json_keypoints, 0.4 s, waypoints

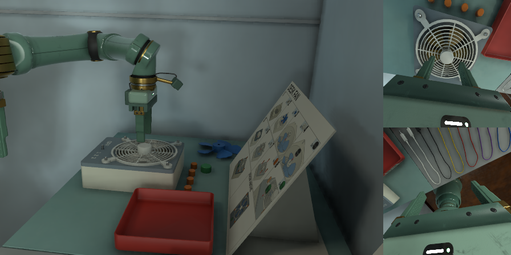R 440 -87 1014, 0 0 -100, 0 -100 0, 110. L 440 396 906, 0 0 -100, 26 -97 0, 58. Base. Camera 861 -351 1205, -34 89 -31, 93 37 3
{"right": {"points": [440.6, -86.7, 1134.1, 440.4, -21.7, 1014.1, 440.5, -151.7, 1014.1]}, "left": {"points": [439.8, 395.6, 1025.5, 450.2, 358.1, 905.5, 430.2, 433.4, 905.6]}, "base": [0.0, 0.0, 0.000]}

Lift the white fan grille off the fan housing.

{"right": {"points": [440.6, -86.6, 1134.0, 440.5, -21.6, 1014.0, 440.5, -151.6, 1014.0]}, "left": {"points": [440.4, 396.7, 989.7, 450.4, 359.1, 869.7, 430.5, 434.4, 869.8]}, "base": [0.0, -0.1, 0.000]}
